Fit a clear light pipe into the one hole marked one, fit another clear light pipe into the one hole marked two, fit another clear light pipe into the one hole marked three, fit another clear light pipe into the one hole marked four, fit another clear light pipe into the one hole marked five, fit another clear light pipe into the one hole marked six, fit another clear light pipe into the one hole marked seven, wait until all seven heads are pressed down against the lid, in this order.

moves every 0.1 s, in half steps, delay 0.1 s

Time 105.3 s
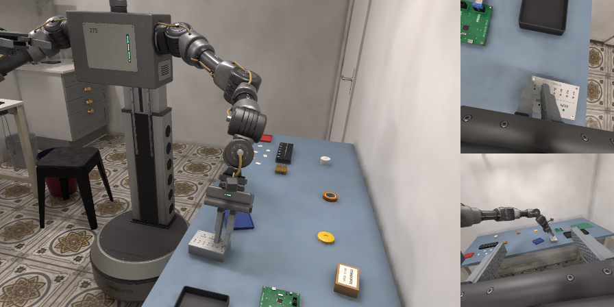C524 R356528494592507462463490408110e261569546 L501625402487587453404500528013e516552496

L527492609534454496500
L528500614540446498500
L527510612543442501500
L527518612543442504500e507480501
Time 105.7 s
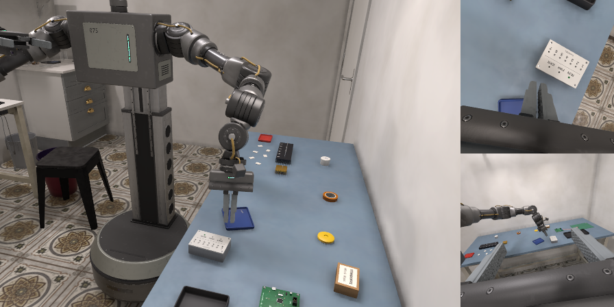C524 R357527494592507462463489408110e261569546 L506624423501596471400499496005e521549501

L527526612539448508500e516472506
L528532611534454510500e523472516
L523534593523468508500e526484524
L515530569514480505500e524490525
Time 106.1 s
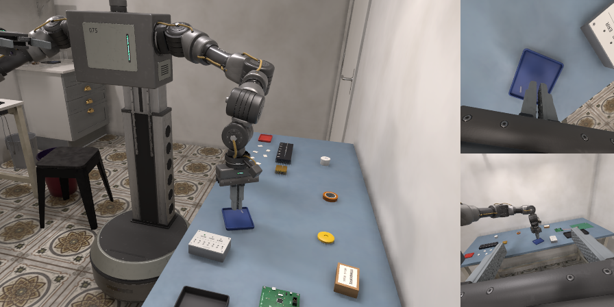C524 R356528494592507462463490408110e261569546 L512629444502600496407500463005e526545504

L507518537e515494516
hold
L499500501
hold
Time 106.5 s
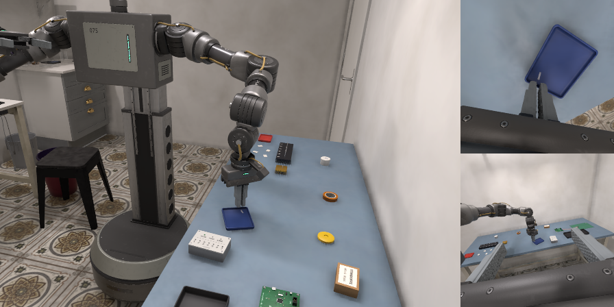C524 R356527494592507462463490408110e260569546 L513632451500600500410500457005e528544506

hold
L504502490
L511504480500502500500
L510504477
L511506480
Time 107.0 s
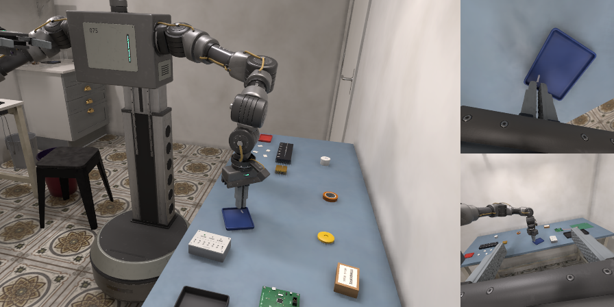C524 R356527494592507462463489408110e261569546 L515633448500600500409500458005e526545504

L507508487
L504510493
L501510499
L500510500
